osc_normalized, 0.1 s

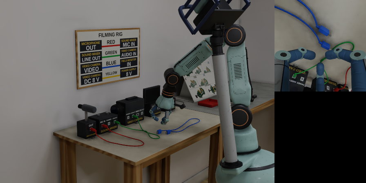R 318 144 61, 26 0 -97, 0 100 0, 25, tips 0 -20 133, 18 10 133, -17 10 133. Base. Camera -743 1527 603, 65 -73 -21, -75 -66 0

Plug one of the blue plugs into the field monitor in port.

[0.002, 0.001, -0.046, 0.000, 0.000, 0.000, 0.65, 0.000, 0.000, 0.000, 0.000, 0.000, 0.000, 0.000, 0.000, 0.000, 0.000, 0.000, 0.000]
